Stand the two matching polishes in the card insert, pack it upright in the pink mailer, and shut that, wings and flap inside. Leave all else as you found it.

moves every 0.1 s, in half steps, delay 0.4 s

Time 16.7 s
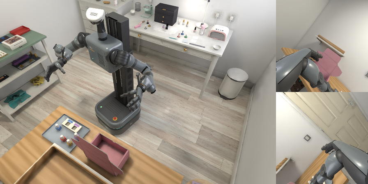C547 R359694474537512408407507464096t517487622i529606624m506607625r482607621e327734592 L481704423412516455458520589096t517513622i529394624m506393625r482393621e516743545

hold
B499500503
B496500510
B491500521
R503498501 B487500532
L505500502 B483499541
L504500503 B480499550
R502500499 B476499557
B473498563
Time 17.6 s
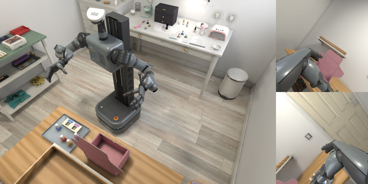C547 R366694472542512410409507459096t517487622i529606623m506607625r482607621e328734589 L491704428415516451454520586096t517513622i529394624m506393625r482393621e519743551

L503498501 B471498570
L504498503 B469498574
B467498577
R501500502 B466497580
B466497583
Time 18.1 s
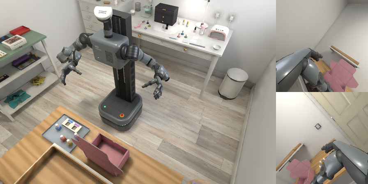C547 R397694468560512421420507440096t517487622i529606623m506607625r482607621e333734573 L528704453427516433436520574096t517513622i529394624m506393625r482393621e528743579

B466497581
L500500500 B467497577
B468497574
B470498571
B472498565
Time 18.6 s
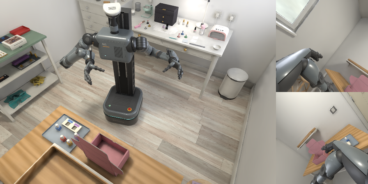C547 R439694474581512443442507419096t517487622i529606623m506607625r482607621e346734555 L568704499451516414417520552096t517513622i529394623m506393625r482393621e530743620

B475498559
R497500499 B477498553
L498500496 B481499544
B485499535
R498500496 B489499526
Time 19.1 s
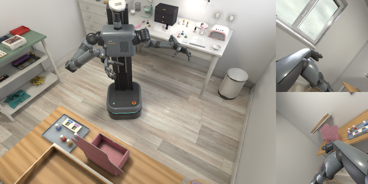C547 R471694490593512466465507407096t517487622i529606623m506607625r482607621e361734544 L590704547475516405406520528096t517513622i529394623m506393625r482393621e522743654

L498500496 B493499517
R496500497 L498500496 B498499508
B505499508
B514499518
R503502496 B523500534
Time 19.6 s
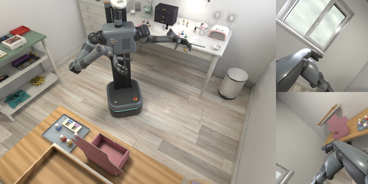C547 R484694500597512477476507403096t517487622i529606623m506607625r482607621e369734540 L595704571486516402403520517096t517513622i529394623m506393625r482393621e516743669

L504502498 B532501550
R505502497 B540502561
B547503568
B553504575
R504502498 L502502499 B556504580
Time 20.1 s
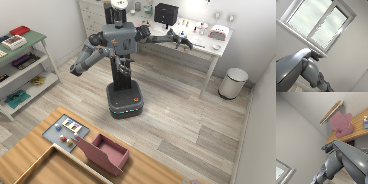C547 R495694494598512484484507402096t517487622i529606623m506607625r482607621e376734525 L600704573494516401402520509096t517513622i529394623m506393625r482393621e514743664

B558505582
B559505582
B559505580
B556505575
B552505569
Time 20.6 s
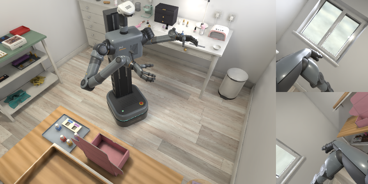C547 R536694481599512511510507401096t517487622i529606623m506607625r482607621e413734481 L616704585520516403403520484096t517513622i529394623m506393625r482393621e509743651

R499498503 B546504560
B539503548
L498498501 B530503537
R496498500 L497498499 B522502526
R496498500 B512502513
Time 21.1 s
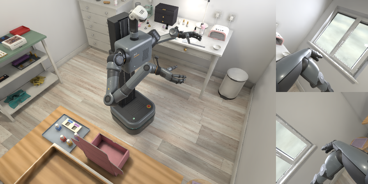C547 R580694480592512537537507407096t517487622i529606623m506607625r482607621e461734447 L629704602545516412411520458096t517513622i529394623m506393625r482393621e507743636

L497498499 B504502501
R494498501 B501502494
B503502487
B506502479
R503502496 L505502496 B508501470
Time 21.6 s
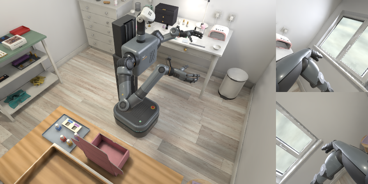C547 R594695481589512545544507411096t517487622i529606623m506607625r482607621e479734438 L633704607552516416415520451096t517513622i529394623m506393625r482393621e509743631

B510501461
B512501453
B513501446
R501500497 L501500497 B515501438
B517500432
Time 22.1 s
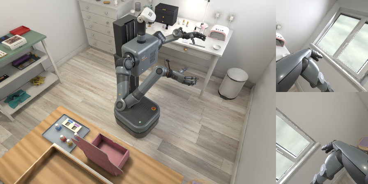C547 R589694472592512537537507407096t517487622i529606623m506607625r482607621e471734438 L639704594546516412412520458096t517513622i529394623m506393625r482393621e517743628

B519500425
R499500498 B520500419
R497500499 L501500497 B520499414
B521499410
B522499407
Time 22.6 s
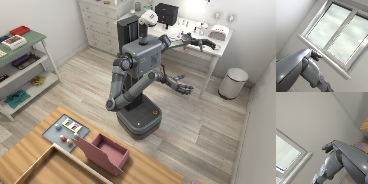C547 R576694449598512518517507402096t517487622i529606623m506607625r482607621e454734439 L650704558527516405405520476096t517513622i529394623m506393625r482393621e538743616

R499500498 B523498406
B524498403
B524498403
B524498405
L498498501 B523498405
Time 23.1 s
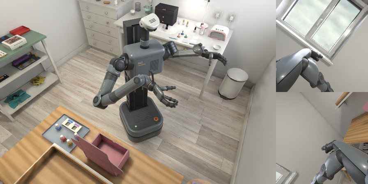C547 R550694422599512489488507401096t517487622i529606623m506607625r482607621e430734449 L652704505498516401402520505096t517513622i529394623m506393625r482393621e562743594

B523498408
B522498411
B521498415
B520498420
B519498426
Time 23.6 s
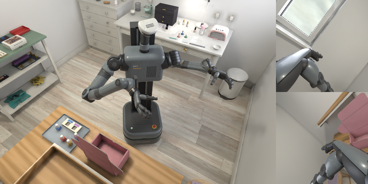C547 R510694401589512456455507411096t517487622i529606623m506607625r482607621e408734466 L634704445464516408410520538096t517513622i529394623m506393625r482393621e579743562

L501500502 B518498432
B516498438
B515498445
R503500501 B513498452
L501500502 B511499461
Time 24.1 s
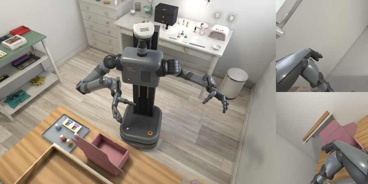C547 R479694396576512436435507425096t517487622i529606623m506607625r482607621e395734486 L610704408443516419422520559096t517513622i529394623m506393625r482393621e585743532

B508499469
L504500503 B506499477
B505499485
R502498499 L504498503 B503499493
hold
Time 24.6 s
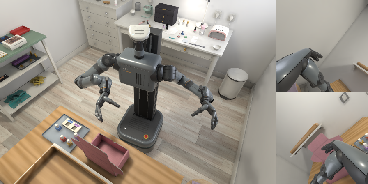C547 R458694397564512424423507436096t517487622i529606623m506607625r482607621e390734499 L589704387431516430433520571096t517513622i529394623m506393625r482393621e585743513

hold
hold
hold
hold
B500500500
